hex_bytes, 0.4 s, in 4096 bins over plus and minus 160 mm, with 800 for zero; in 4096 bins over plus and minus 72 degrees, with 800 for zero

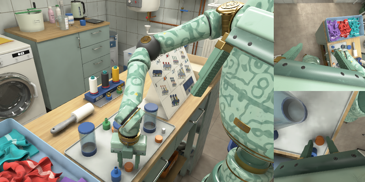R -11 572 473, 0 100 1, 100 1 -9, 44. L 129 155 210, -41 91 -11, -52 -13 85, 110. Base. Camera 598, 1 51 86, 100 -3 0

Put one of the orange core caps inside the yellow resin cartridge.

7FE8057FD800800800C51800800800800800800000800800800
